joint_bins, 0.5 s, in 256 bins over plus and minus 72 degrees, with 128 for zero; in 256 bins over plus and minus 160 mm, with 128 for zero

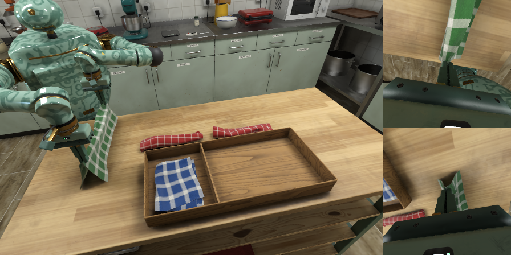R joints 110 12 -95 48 130 -110 103, 670 -131 127, 5 -2 -100, -51 -86 -1, 3. L joints 99 22 -76 124 141 -128 -63, 367 51 129, -2 0 -100, -52 -85 1, 2. Torso joints 227. Base. Camera 1262 -122 606, -62 46 -63, 64 77 -6

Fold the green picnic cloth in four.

132 124 129 122 131 123 129 0 135 130 130 126 136 128 126 0 128 128 128 128
